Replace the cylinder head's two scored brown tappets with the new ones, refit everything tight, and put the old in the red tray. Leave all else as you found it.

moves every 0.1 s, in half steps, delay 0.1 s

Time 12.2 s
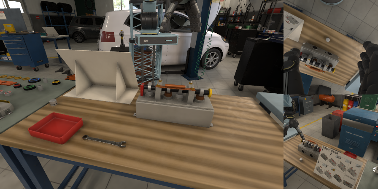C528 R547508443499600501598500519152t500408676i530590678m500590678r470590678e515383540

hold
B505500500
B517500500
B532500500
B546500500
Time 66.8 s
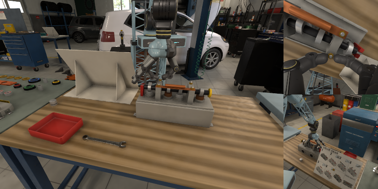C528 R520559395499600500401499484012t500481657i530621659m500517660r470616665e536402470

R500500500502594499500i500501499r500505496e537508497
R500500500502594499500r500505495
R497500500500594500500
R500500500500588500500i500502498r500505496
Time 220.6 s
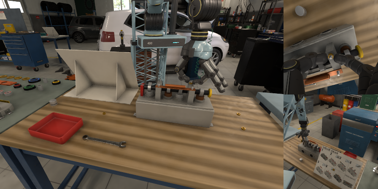C528 R552560388499600500575500434012t500481658i530624657m500517660r470625657e523407463

R500500500500594500500
R498500501502596499500
R500500500502596499500r500502498
R500500500501588502500
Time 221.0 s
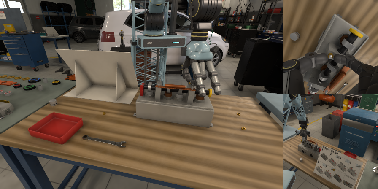C528 R552560388499600500516500401012t500481658i530625657m500517660r470623659e533406465

R501500502501556502500
hold
Rr500503497
hold
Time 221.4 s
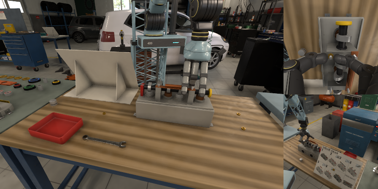C528 R553560388499600501474501404012t500481658i530625657m500517660r470623659e539406466

Rt500502500m500498500r500502498
Rt500501500m500499500
Rt500503499i500498502m500495498r500501499
Rt500501500i500500499m500499500r500503497
R500500500500498500500i500500499r500503497
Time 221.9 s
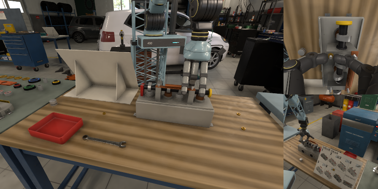C528 R553560388499600501474501403009t500482657i530624657m500515660r470622660e539406466

R500500500500494500500t500502499i500498501m500496498r500502498
R500500500500484500500i500498502m500496498r500500499
R500500500500454500500t500502499r500499500
R500500500500424500500t500502499i500497503m500496498
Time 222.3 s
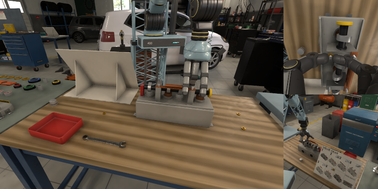C528 R553560388499600501479501402006t500484657i530622658m500513659r470620661e538406466

R498500501500408500500t500503499i500495505m500495498r500501499
R498500501499404498500i500493505m500494498r500501499
R498500501499404498500t500504498i500492506m500493497r500501499
R498500501500406500500m500492496r500501499
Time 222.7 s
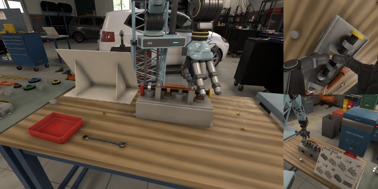C528 R553560388499600500538501408006t500484657i530618663m500513659r470614666e530407464

R498500501498406501500t500505498i500492505m500491496r500501499
R498500501498404501500i500492505m500490495r500501500e448508492
R498500501500404500500t500506497i500492505m500489495r500500499
R497500500500404500500i500492505m500490495r500499500
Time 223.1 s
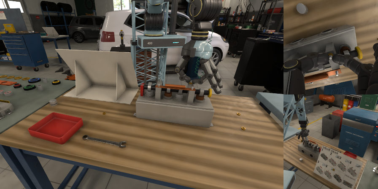C528 R553560388499600499584501445006t500484657i530609668m500513659r470610669e521407463

R499500498500406500500t500505497i500492504r500495503
R499500498500406500500i500494503m500491496r500492505
R499500498500406500500t500504498i500495502r500492505
R499500498500404500500i500496502m500492496r500494504
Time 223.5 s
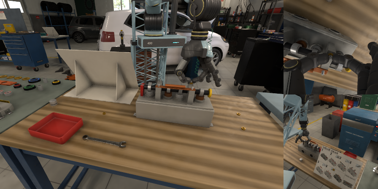C528 R553560388499600499598501519006t500484657i530599674m500513660r470606671e511410461

R499500498500404500500r500496502
R499500498500404500500r500498501
R499500498500406500500t500503498m500493497
R499500498499412498500r500499500
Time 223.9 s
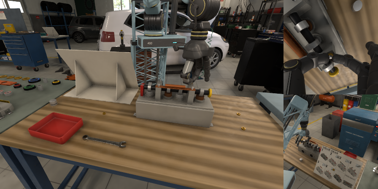C528 R553560388500600499563501577006t500484658i530595676m500513660r470600675e501414459

R499500498499444498500
R499500498500478500500m500494497r500498501
Rr500497501
hold
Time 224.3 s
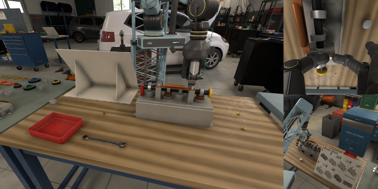C528 R552560388501600499526500597006t500485657i530595676m500514660r470598675e495417458

Rt500502499m500495498
Rt500501499m500498499r500502500
Rt500499500m500501500r500503499
R500502500500508500500
R500502500500520500500t500498500m500501500
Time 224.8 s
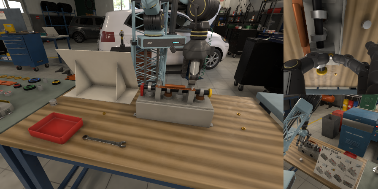C528 R552560388501600500526500597007t500484657i530595676m500514660r470598675e495417458

R501500502500548500500t500498500m500501500
R502500499500578500500t500497500m500503500
R500500500500594500500t500498500
R500500500500596500500i500502499r500501499
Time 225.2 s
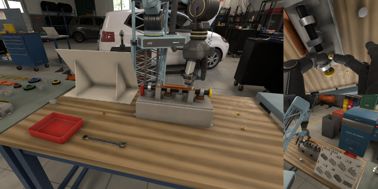C528 R552560388500600499562500579011t500482657i530595676m500516660r470598675e500415459

R500498500502594499500i500515492r500513492
R500500500502594499500i500519489r500516490e541484507
R500500500500596500500i500522486r500516490
R501500502500596500500i500515489m500499500r500513490
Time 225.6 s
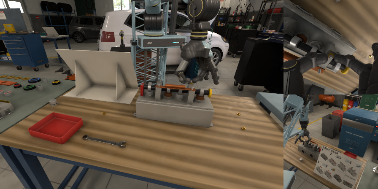C528 R552560388500600499598500522013t500481657i530610668m500518660r470611667e509411461

R501500502500594500500i500510492r500510492
R500500500503594500500r500507494
R500500500503594500500i500505496
R500500500500594500500i500505496r500502498
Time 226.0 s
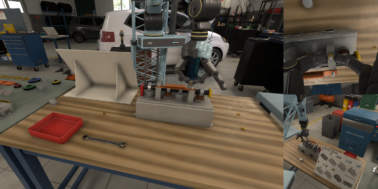C528 R553560388500600500589500455012t500481657i530621660m500517660r470623658e519408462

R500498500500594500500i500503497
R500498500500596500500
R500500500500596500500
R500502500500594500500i500503497
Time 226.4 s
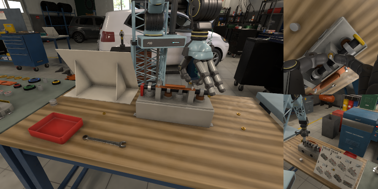C528 R552560388499600500540500408012t500481657i530622659m500517660r470624657e529406464

R500500500502594499500e536500506
R500500500502588499500
R500500500500556500500
R501500502500522500500
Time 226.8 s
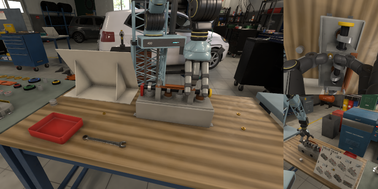C528 R553560388500600501477501403012t500481657i530622660m500517660r470624657e537406466

hold
hold
Rt500501500i500503497m500498500
R500500500501498502500m500499500
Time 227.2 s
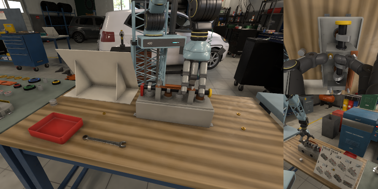C528 R553560388500600501474500404012t500481657i530622660m500517660r470624657e538406466

Rt500503499i500502498m500495498r500498502
R500500500500496500500t500501501i500503497m500499500r500501500
R501500502500494500500
R500498500498484501500t500502500i500502498m500497499r500498502
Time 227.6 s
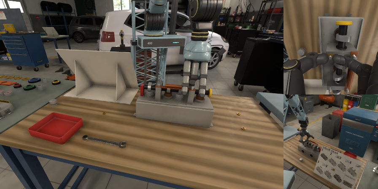C528 R553560388499600501476501403008t500483657i530621661m500514659r470625657e538406466

R500500500498456501500t500502499i500501499r500495504
R498500501500424500500i500500499m500496498r500495504
R498500501500408500500t500503499i500500499m500496499r500495504
R498500501500404500500i500500499m500495498r500494505
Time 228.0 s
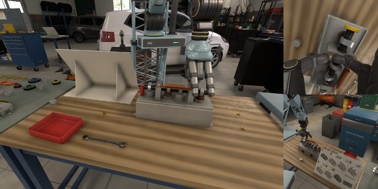C528 R553560388499600500513501401007t500483658i530617663m500514659r470620661e535406465

R498500501500404500500t500503498i500501499m500494497r500492506
R498500501500404500500t500504498i500501499m500492497r500493505
R498500501500404500500i500501499m500492496r500494504
R498500501500404500500t500505498i500501500m500491496r500493504
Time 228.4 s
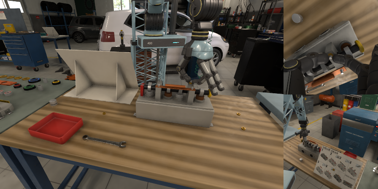C528 R553560388499600500573501432007t500484658i530612667m500514660r470612667e526407464

R497500500500406500500t500505497i500500499m500490495r500493505e444510490
R499500498499406498500t500506497i500499501r500492505
R499500498499406498500t500505497i500494504r500492504
R499500498500404500500i500492505m500491495r500495502
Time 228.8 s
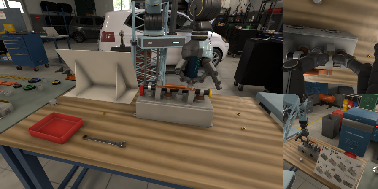C528 R553560388500600499600500494006t500484658i530611668m500514660r470603672e515409462

R499500498500404500500i500495503m500491496r500496502
R499500498500404500500t500504498i500496502m500492496r500495502
R497500500499406498500i500496502
R499500498497406500500i500496502
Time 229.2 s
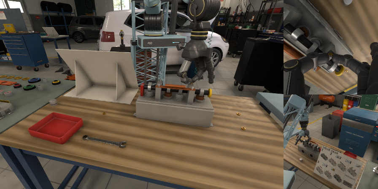C528 R553560388500600499581500559006t500484658i530604672m500513660r470597675e506412460

R499500498498404501500t500503498i500496502m500493497
R499500498500410500500i500496502
R499500498500444500500
R499500498500478500500i500497501m500494497
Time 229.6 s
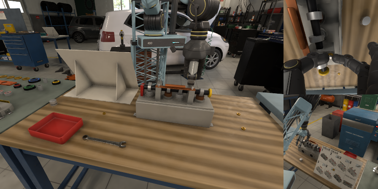C528 R553560388501600500529500596006t500484658i530599675m500513660r470595676e496416458

hold
Rt500502499i500498501
Rm500495498
Rt500501499i500501500m500498499
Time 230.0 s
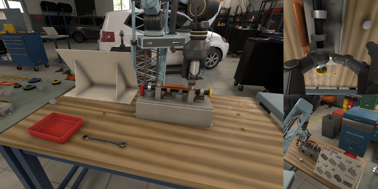C528 R552560388501600499525500597006t500484658i530596676m500514660r470595676e494417458

R500502500500504500500t500499500m500501500
R500502500500510500500
R500500500500520500500t500498500m500501500
R502500499500548500500t500498500i500499500m500502500
R502500499500576500500t500497500m500503500
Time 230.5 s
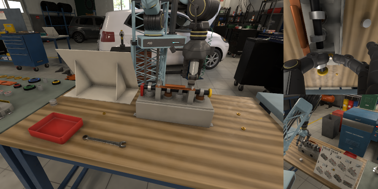C528 R552560388501600499532500595007t500484658i530597676m500514660r470595676e496417458

R500500500502592499500t500498500
R500500500502596499500
R500500500500596500500i500514492r500514493
R501500502500596500500i500519489r500517491
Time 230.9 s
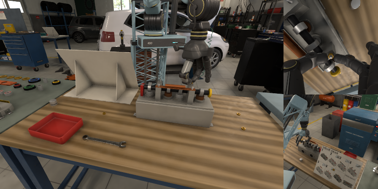C528 R552560388501600499580500560013t500481658i530596676m500517660r470595676e504412460

R501498502500594500500i500519488r500517490e542484509
R498498501500594500500i500515489r500516489
R499500498502594499500i500510492r500513490
R502500499502596499500i500507494r500509493
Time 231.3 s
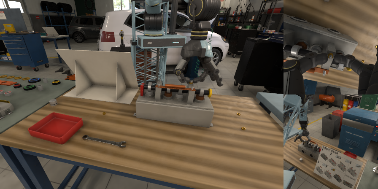C528 R552560388500600499600500496013t500481657i530617663m500517660r470615665e514409462

R500500500501596502500
R498500501501594502500r500502498
R501500502500594500500
R500500500500594500500r500501499
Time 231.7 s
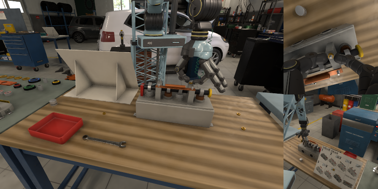C528 R552560388499600500575501434013t500481657i530624657m500517660r470624657e524407463

R500500500500594500500r500504497
R500500500502594499500
R500500500502594499500r500502498
R500500500500588500500
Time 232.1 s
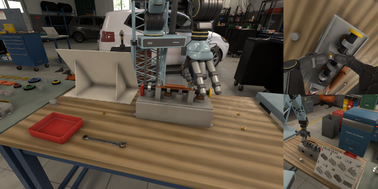C528 R553560388499600500516500401013t500481657i530624657m500517660r470624657e533406465

R501500502500558500500
R501500502
hold
hold
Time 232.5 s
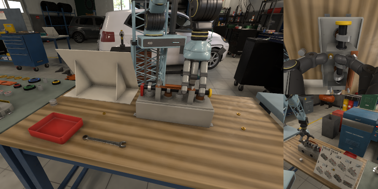C528 R553560388500600501473500404013t500481657i530624657m500517660r470625656e538406466

Rt500501500m500498500
Rt500504500m500495500
R500500500500498500500t500503499i500498502m500495498r500498502
Rt500500501i500501500m500499500r500499501
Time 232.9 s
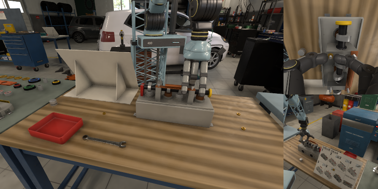C528 R553560388499600501474500403012t500482657i530624657m500516660r470625656e538406466

R500500500500494500500t500500499m500498499
R500500500500484500500t500502499i500497502m500496498r500498502
R500500500498454501500i500496504r500496503
R498500501498424501500i500497503r500496504
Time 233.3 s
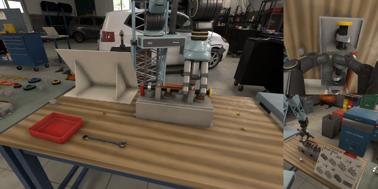C528 R553560388500600501479500402007t500483657i530623659m500513659r470624658e537406466

R498500501500408500500i500499500m500495498r500496503
R498500501500404500500t500503499i500499501m500494498r500494505
R498500501500404500500i500497503r500494505
R498500501498404501500t500504498i500493505m500493497r500493505
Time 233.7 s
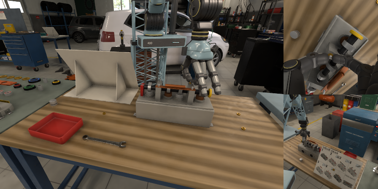C528 R553560388499600500538500408006t500484657i530618662m500513659r470618662e530406464

R498500501500404500500t500505498i500495503m500491496r500496503
R498500501500406500500i500495504r500496502
R497500500500406500500t500506497i500492505m500490495r500494504e447512490
R499500498498404501500t500505497r500493504
